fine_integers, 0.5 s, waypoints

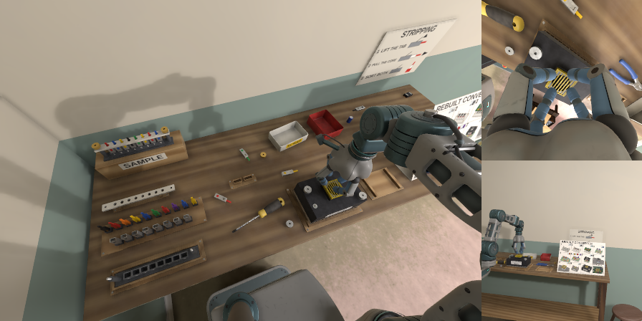R 333 382 144, 0 0 -100, 98 -21 0, 36, tips 0 -27 157, 28 0 158, 0 27 157, -28 0 157. Base. Head 70 58. Camera -37 229 696, 18 50 -85, 94 -34 0
33329,38224,14389,24465,19705,-35,3578,0,-2747,15724,2761,0,15768,0,2731,15749,-2769,0,15738,0,0,0,12204,10118

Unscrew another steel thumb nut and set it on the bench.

40040,40562,14389,31040,4847,99,3582,0,-2739,15724,2845,0,15772,0,2738,15744,-2703,0,15734,-40,1,9,12191,10119
